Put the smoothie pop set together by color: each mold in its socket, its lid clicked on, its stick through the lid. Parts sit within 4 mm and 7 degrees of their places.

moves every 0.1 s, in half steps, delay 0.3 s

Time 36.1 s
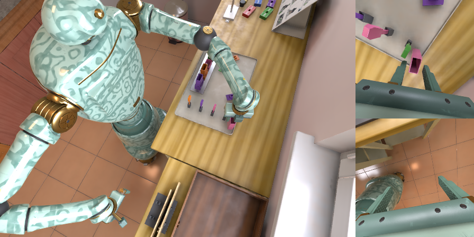C568 R419729237501600500456500410110e361632237 L550709330499600499600501490039e516646394

hold
hold
L499498501500500500481
hold
hold
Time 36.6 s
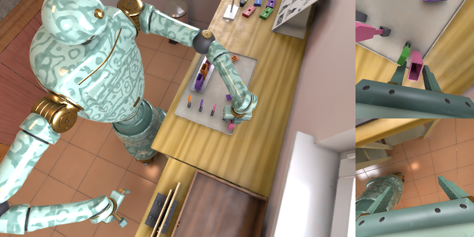C568 R419729237501600500456500410110e361631237 L550714330499600499600500490039e516649393

hold
L500486500
L500460500
L500430500
L500406500
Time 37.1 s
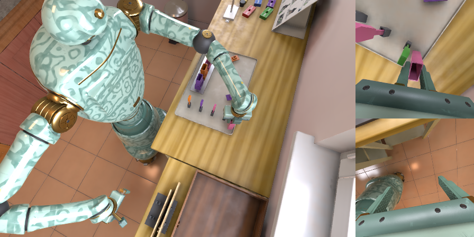C568 R419729237501600500456500410110e361632237 L550714330499600499600501490023e516649393

L499390501500504500500
L499386504501506501500
L496388513501508501500e504434510
L493392524500508500500e506434523
L487414548500508500500
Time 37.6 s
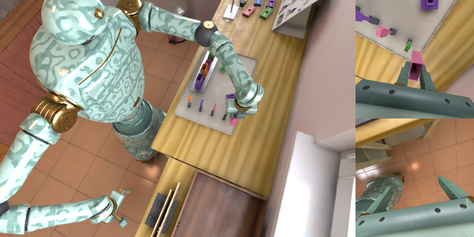C568 R419729237501600500456500410110e361632237 L550695330500600499599500489023e518639395

L479450577501508501500
L474486600501508501500
L471506608501508501500
L470518610501508501500
L470520610501508501500
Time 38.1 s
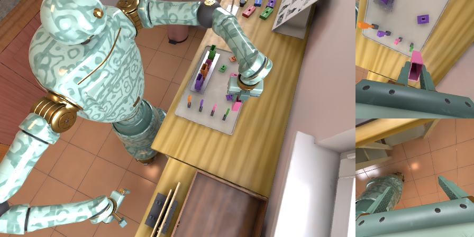C568 R419729237501600500456500410110e360632237 L548671340500600499598500482023e520625406

L470522610501508501500
L470520610500508503500
L470520610500508503500
L471520611501508501500
L470520610501508501500
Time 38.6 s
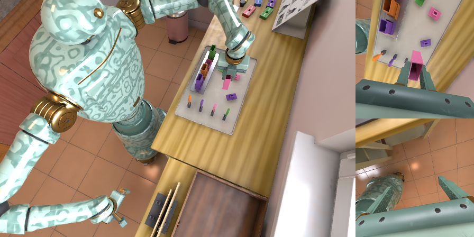C568 R419729237501600500456500410110e360632237 L541674365501600499597499475023e519628437

L470522610501508501500
L470522610501508501500
L470524610501508501500
L472540598501508501500
L477566578501508501500
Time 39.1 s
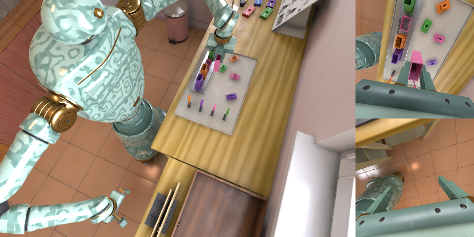C568 R419729237501600500456500410110e360632237 L533679397501600499595499468023e507632464

L485576553501508501500
L493568527
L497548511
L497522503
hold
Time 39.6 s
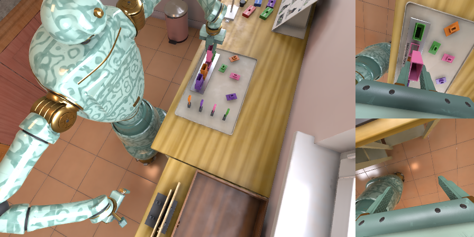C568 R419729237501600500456500410110e360632237 L527691418500600500592500461023e490635481

hold
hold
L499508499
L499518499499500499500
L499524499
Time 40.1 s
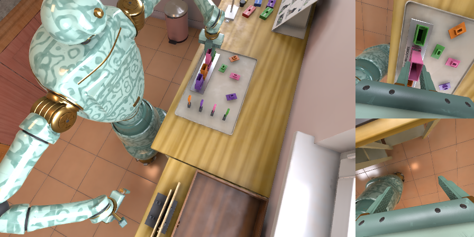C568 R419729237501600500456500410110e360632237 L527699420500600500592500460023e489635481

L499526501
L499534501
L499540501
L500536500
L500524500
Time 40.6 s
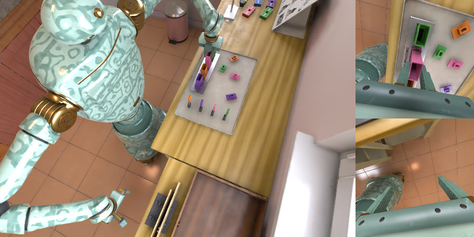C568 R419729237501600500456500410110e360632237 L527704420500600500592500460023e490636481

L500512500
hold
hold
L499500501500500500513
L499494501
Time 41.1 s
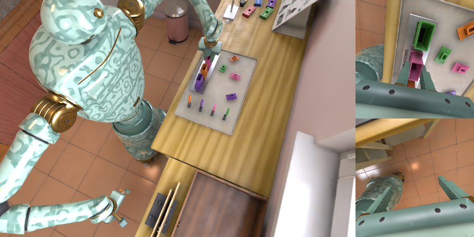C568 R419729237501600500456500410110e360632237 L527711420500600500592500460023e491638480

L500472500
L503450497
L527444487500502500500
L553456476
L576492465500504500503
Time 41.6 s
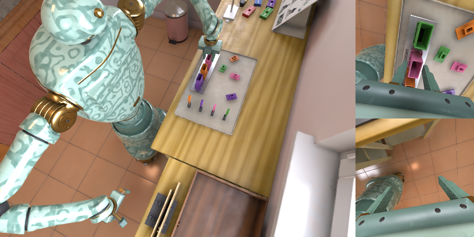C568 R419729237501600500456500410110e360632237 L527708420500600500592500460036e490638481

L588526460500504500500e562518438
L594542457500504500500e562518432
L594544457501504499500
L590550459501504499500
L583554463500504497500
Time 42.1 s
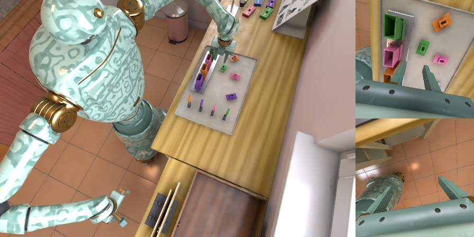C568 R419729237501600500456500410110e360632237 L544704412499600499591500458039e500639472

L559556473
L532552487500502497500
L513532496
hold
hold
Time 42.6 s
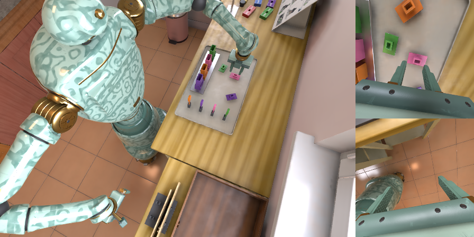C568 R420729237501600500456500410110e361631237 L563717403499600500589501455039e512646452

hold
L499518501
L499534501499502499500
L499528501
L499512501
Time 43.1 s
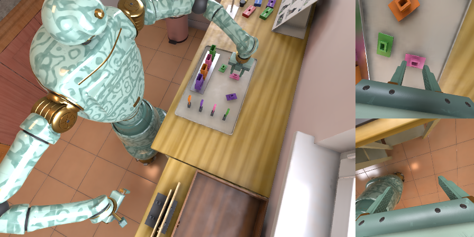C568 R419729237501600500456500410110e361631237 L565721402500600500589500455039e513649450

hold
L500500500
L500500500500500500477
hold
hold
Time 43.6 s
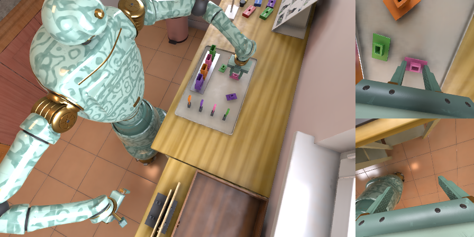C568 R419729237501600500456500410110e361631237 L564726403500600499589499454039e513651450

hold
L500496500
L497482500501510499500
L496464501501522499500
L493454504500532500500
L489454506499536501500
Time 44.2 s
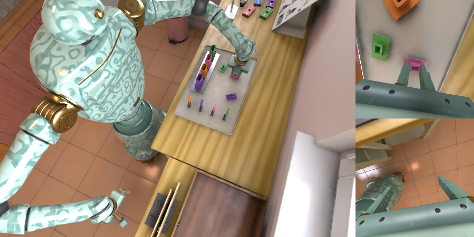C568 R419729237501600500456500410110e361631237 L564725403500600499588500453023e513651450

L485456507500538500500
L479458510501538501500
L472460512501538501500
L468464513500538500500
L462470516499538501500
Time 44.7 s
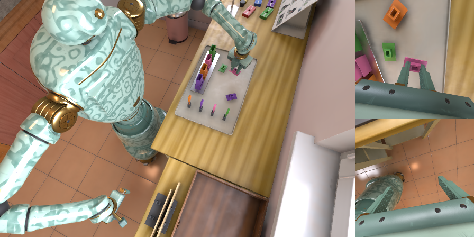C568 R419729237501600500456500410110e361631237 L562714404501600500570499428023e511647454

L461476518500538503500
L459480519501538501500
L459482519500538500500
L458484521499538501500
L457486519500538503500
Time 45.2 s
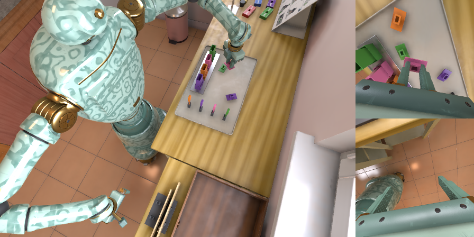C568 R419729237501600500456500410110e361631237 L552706408501600500541500409023e507643463

L457486519501538501500
L457484519500538500500
L458484521500538500500
L458486521499538501500
L457488519499538501500
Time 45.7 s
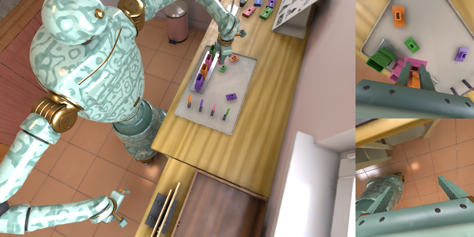C568 R419729237501600500456500410110e361631237 L541702413501600500506500400023e500641471

L457490519500538500500
L461498518500536500500
L466504515501532501500
L480504509501520501500
L493502504
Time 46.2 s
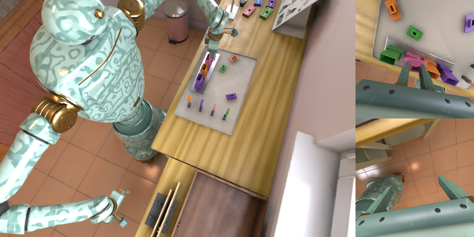C568 R419729237501600500456500410110e361631237 L530699418501600499471500404023e492638479

hold
hold
L499506501
L500514503499498501500
L500518503
L499516501
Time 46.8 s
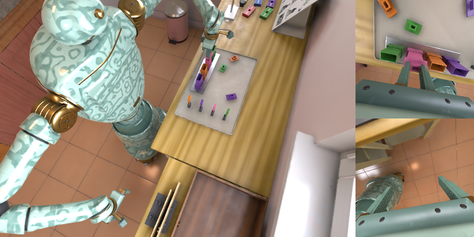C568 R419729237501600500456500410110e361631237 L527700420500600500460500408023e489637481

L499516499
L500516500
L500522500
L500530500500500500500
hold
